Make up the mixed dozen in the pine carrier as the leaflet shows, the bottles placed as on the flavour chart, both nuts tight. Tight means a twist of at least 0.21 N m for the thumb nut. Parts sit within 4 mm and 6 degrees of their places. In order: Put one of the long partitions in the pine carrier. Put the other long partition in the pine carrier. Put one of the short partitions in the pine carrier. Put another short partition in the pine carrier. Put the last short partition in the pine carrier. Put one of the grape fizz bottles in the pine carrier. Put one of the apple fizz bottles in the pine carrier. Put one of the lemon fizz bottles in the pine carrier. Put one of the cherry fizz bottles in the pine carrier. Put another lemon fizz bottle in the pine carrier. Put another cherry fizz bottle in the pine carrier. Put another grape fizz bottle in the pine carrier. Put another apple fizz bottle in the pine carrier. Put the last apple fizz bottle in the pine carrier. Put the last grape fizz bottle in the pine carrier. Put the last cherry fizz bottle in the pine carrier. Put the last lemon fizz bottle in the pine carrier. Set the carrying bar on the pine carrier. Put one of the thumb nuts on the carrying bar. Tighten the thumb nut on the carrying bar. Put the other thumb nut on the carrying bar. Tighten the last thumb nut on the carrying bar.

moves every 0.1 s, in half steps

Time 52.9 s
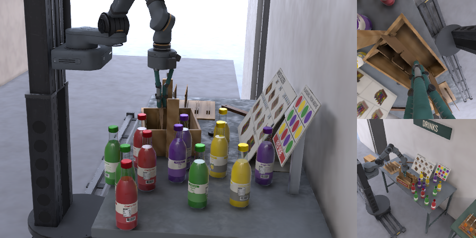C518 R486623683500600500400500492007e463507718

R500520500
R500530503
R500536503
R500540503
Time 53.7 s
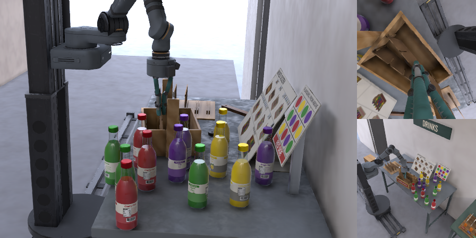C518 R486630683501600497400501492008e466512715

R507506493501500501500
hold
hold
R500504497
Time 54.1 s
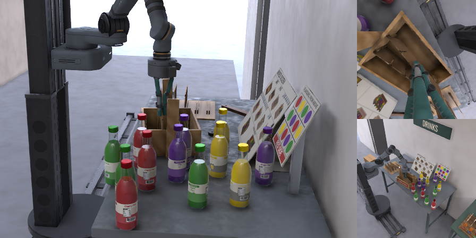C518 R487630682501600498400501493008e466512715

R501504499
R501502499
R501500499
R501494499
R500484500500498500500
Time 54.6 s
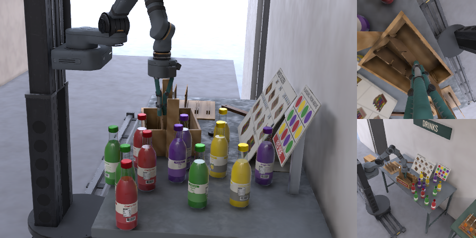C518 R487630682501600498400500493008e465511715

R500472500
R501460501
R501448501
R499440501504500501500
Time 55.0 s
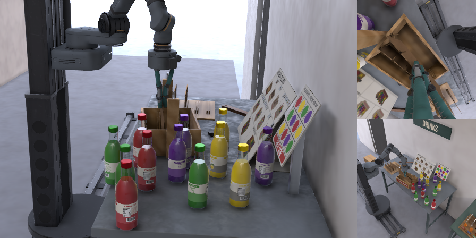C518 R487621683501600498400501492008e462507719

R500436497
R501436490
R502448477501500501500
R503462462
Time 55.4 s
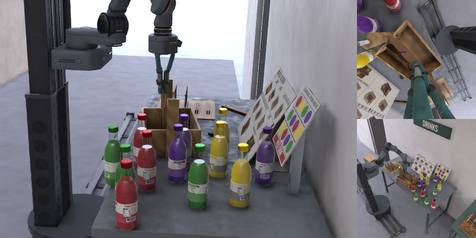C518 R487608680500600499400500492008e459503722

R503484459
R503498465
R502504477
R503504489
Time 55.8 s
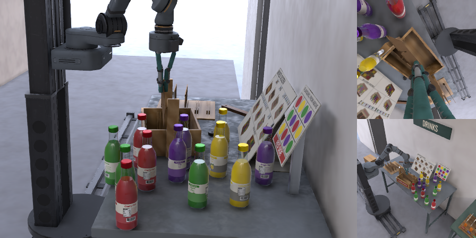C518 R488606673500600500400500492007e459505716

R501502496
hold
hold
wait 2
R497506500
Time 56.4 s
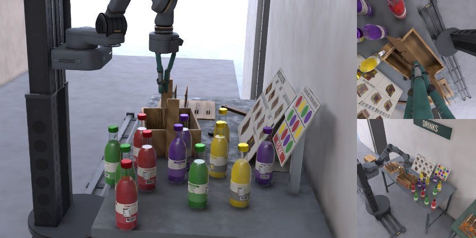C518 R488606672500600500400500492007e459505716

R494510500
R496510499
R497510500
R499510504
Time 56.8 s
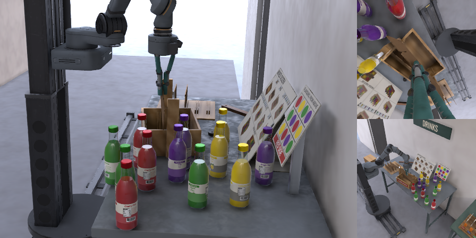C518 R487608672500600500400500492007e459506716

R499512510
R499514513
R498518514
R498520517
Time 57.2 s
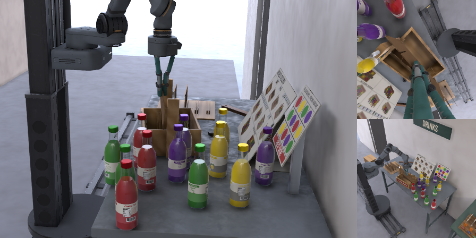C518 R487610674500600498400500491008e459505718

R498522517
R498522517
R499522516
R498522514
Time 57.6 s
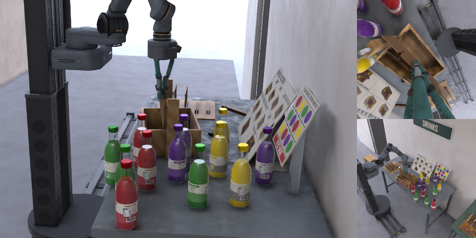C518 R487613678500600498400500492008e460505719

R498520514
R497520511
R499518510
R497516509
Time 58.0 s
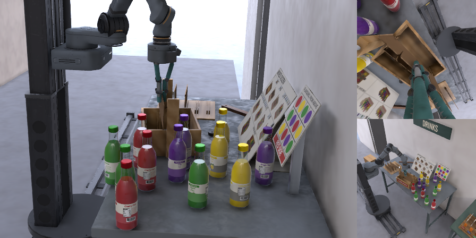C518 R486617680500600498400500491007e461506719

R499514507
R500510506
R499508504
R499506504
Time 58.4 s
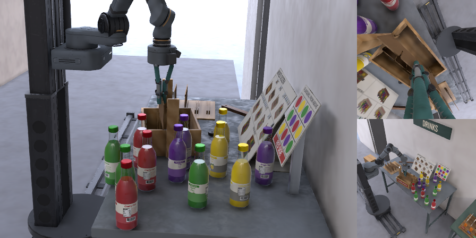C518 R486619681500600498400500491007e461506719

hold
R500496503
R500490503
R500488503
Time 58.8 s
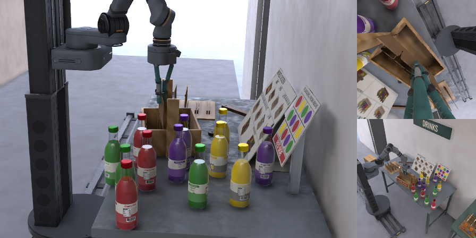C518 R486618682500600500400500492007e461506719

R499488507
R499492507
hold
R500500503
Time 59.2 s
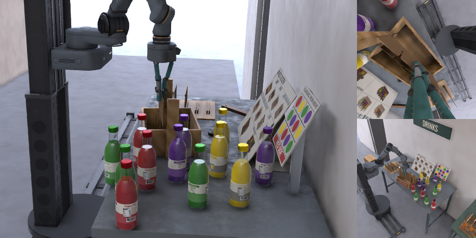C518 R486616683500600500400500492007e461505720

hold
R500500500
hold
hold
hold
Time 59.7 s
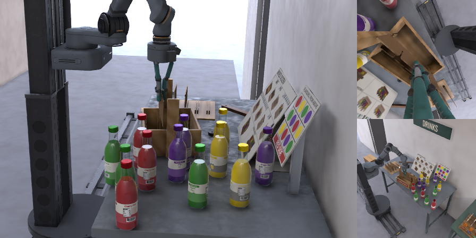C518 R486616683500600500400500492007e461505720

R503504500
R503508500
R503510500
R500510500
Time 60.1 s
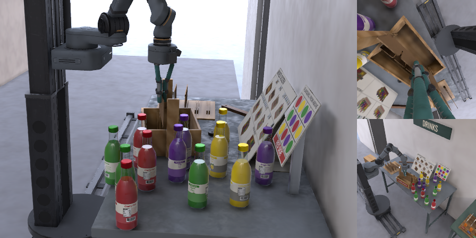C518 R487618683500600500400500492007e461506720

R500510500
R500510500
R499514501
R500516500503500500500
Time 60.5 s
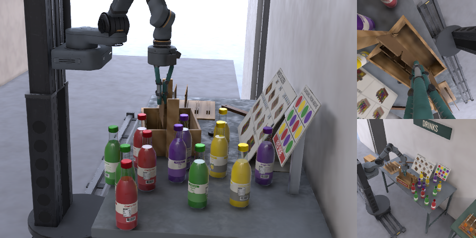C518 R486620683500600498400500492007e462506720

R501500499500500500500
R500494497503500500500
hold
hold
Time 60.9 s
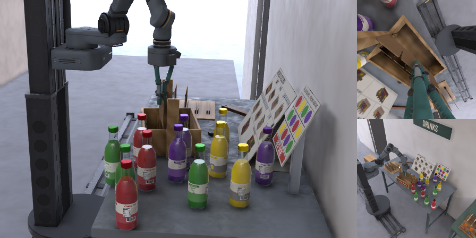C518 R486620683500600500400500492007e462506719

hold
hold
R500488500
R500476500
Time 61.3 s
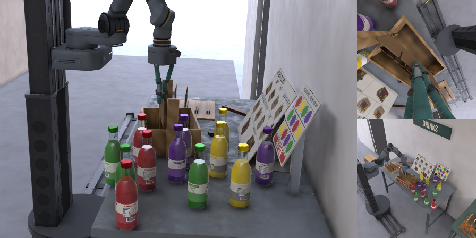C518 R487618683501600499400500492007e461506720

R499478501
R499488501
R500496500
hold
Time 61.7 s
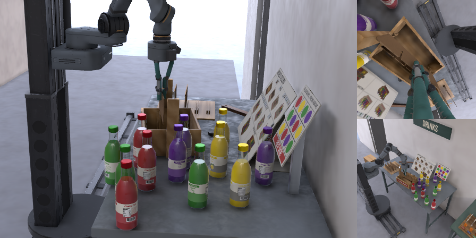C518 R486615683500600499400500492007e460504721

R500500500
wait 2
R500502500503500500500
R500506500507500501500
R500510500508500500500
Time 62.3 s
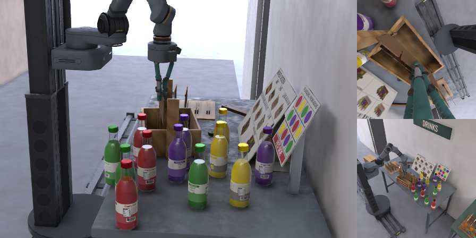C518 R486616683500600503400500492007e461505719

R501512499
R500512500
R499510501500500500500
R500510500
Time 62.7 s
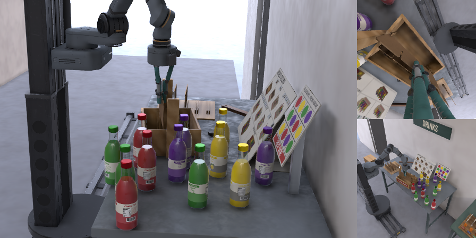C518 R486619683500600504400501492007e461507717

R500512500
R499514501
R500514500
R501500499500500500500
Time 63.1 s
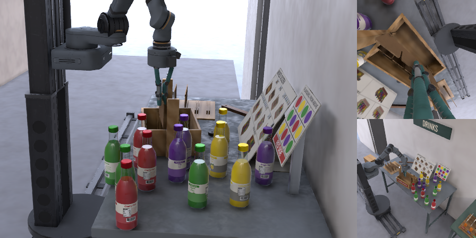C518 R486620683500600503400501492007e462507717

R500496497503500500500
hold
hold
hold
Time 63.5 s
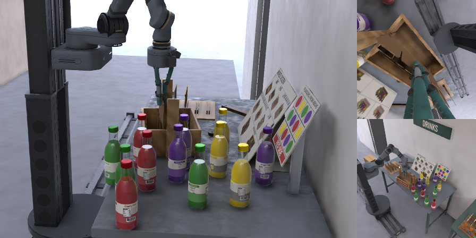C518 R486620683500600504400501492007e462507717

hold
R500498500
R500488500
R500476500501500501500
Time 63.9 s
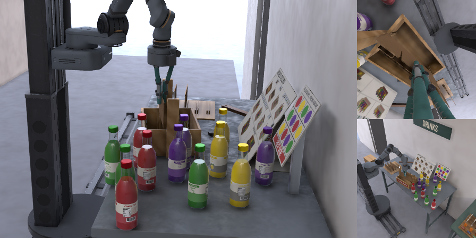C518 R486619683501600504400501492007e461507717

R499478501
R500486500
hold
hold
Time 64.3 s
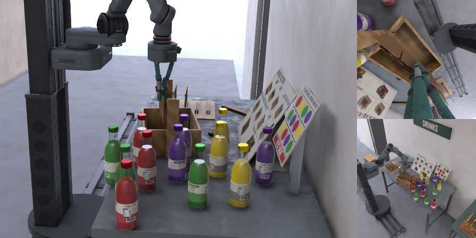C518 R486616683500600505400500492007e461506718

hold
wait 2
R500502500503500500500
R501506499506500500500
R501510496508500500500
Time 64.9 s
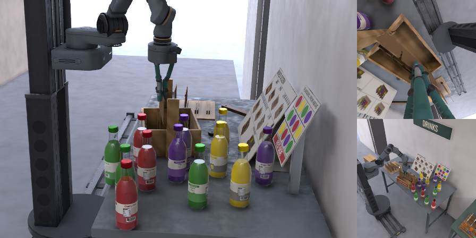C518 R487617683500600508400500492007e461507717

R500510497
R499510499
R500510500
R501512501
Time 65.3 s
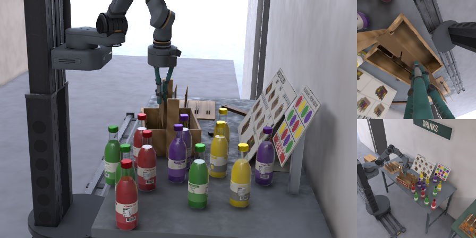C518 R486619682500600509400501492007e461508714

R500512500
R499512501
R500514500
R499516499
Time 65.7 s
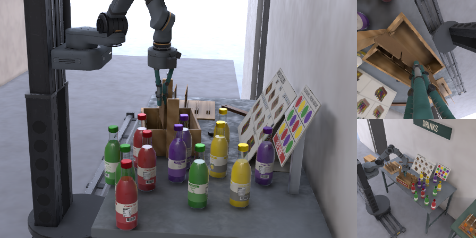C518 R487621683500600508400501492007e462509714

R500496497
hold
R499496499500500500500
hold
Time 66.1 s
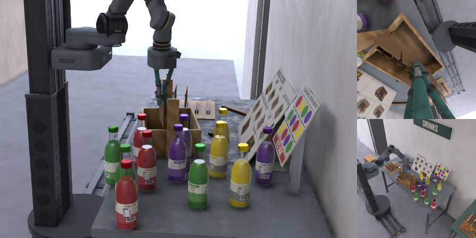C518 R486620682500600509400501491007e462509714

R501500501
hold
R500494500503500500500
R500482500
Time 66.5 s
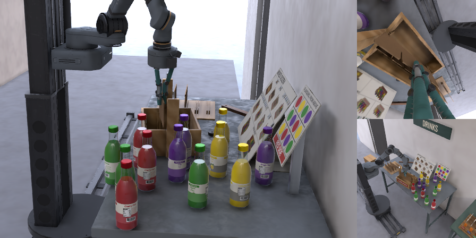C518 R486620682500600509400501492007e462509714

R499476499
R500480500
R500490500
hold
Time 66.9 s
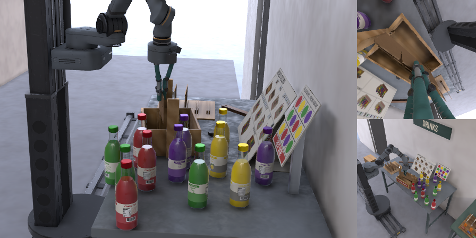C518 R486616682500600510400501491007e461507715

hold
hold
R500498500
hold
hold
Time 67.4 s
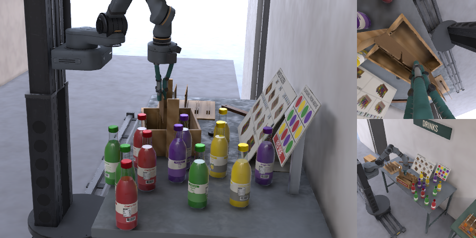C518 R486616682500600510400501491007e461507715

hold
R500502500504502501500
R501506501510502501500
R501510501513500501500
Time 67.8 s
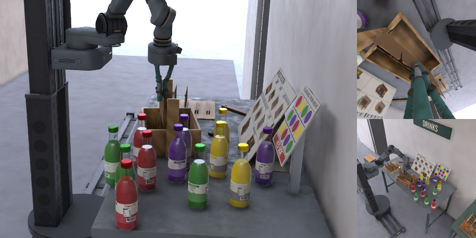C518 R487616682499599514400500492007e461509713

R500512500
R500512500503500500500
R499510501
R500510500
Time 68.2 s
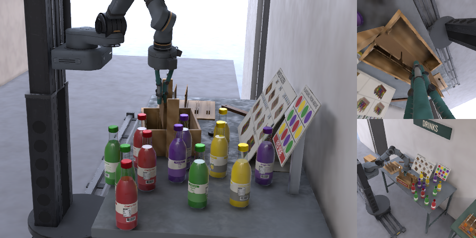C518 R486619683499599517400500492007e462511710

R500512500
R500512500
R500510500
R500510500
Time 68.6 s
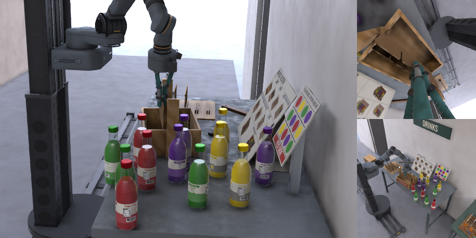C518 R486621683499599517400500492007e462512709

R500512500
R500510500
hold
R500502500
hold
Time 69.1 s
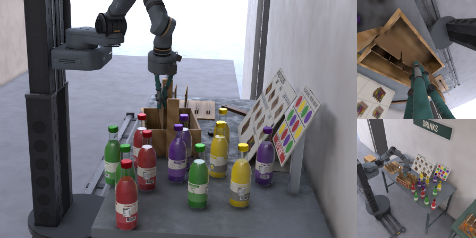C518 R486623683499599517400500492007e463513708

hold
R500508500
R500518500
R500526500
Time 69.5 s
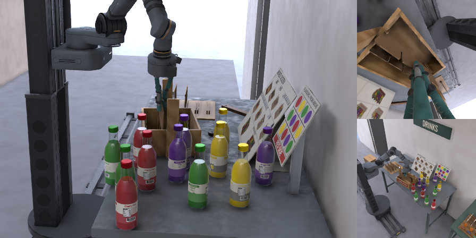C518 R486626683499598517400500492007e463514708

R501532499
R500536500
R501538499
R500538500
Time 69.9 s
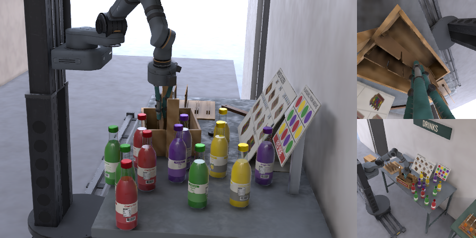C518 R486634683499598517400500492007e465519705

R500536500
R500528500
R500520500
R501514499
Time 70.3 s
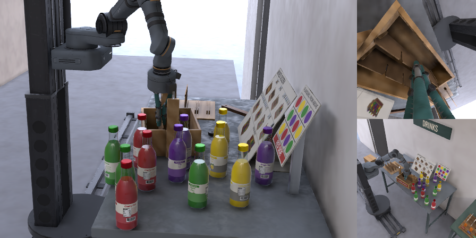C518 R486640683499599517400500492007e467522703

R501508499
hold
hold
R501500499500500500521
hold
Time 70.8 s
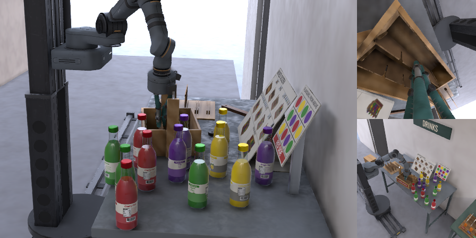C518 R486641683499599517400500492007e467523702

hold
hold
R499500501
hold
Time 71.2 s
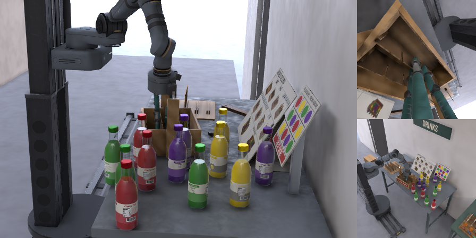C518 R486641682499599517400500492028e467523702

R500496500
R500476494
R500450492
R500422494
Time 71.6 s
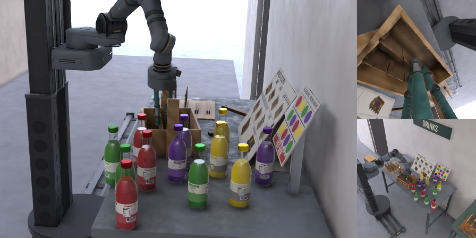C518 R486635681499599517400500492028e466520704

R501404499
R503390508
R505382524
R513390553
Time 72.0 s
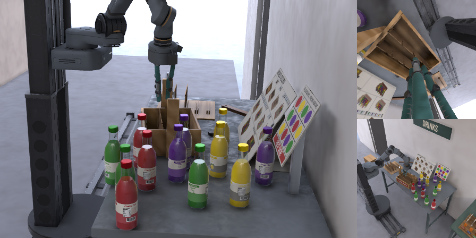C518 R487611683499599516400501492028e460508713

R521408583499502501500
R525430604497504503500
R527448617497504503500
R526464621497504503500
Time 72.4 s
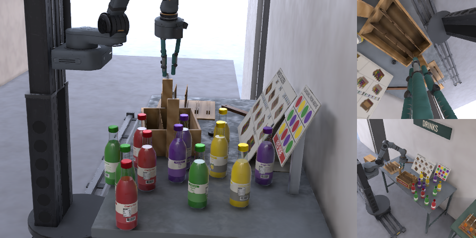C518 R492595704500599513400500495028e457497734

R529474624496506502500
R529486627496506502500
R530496628496506502500
R529506627494508500500
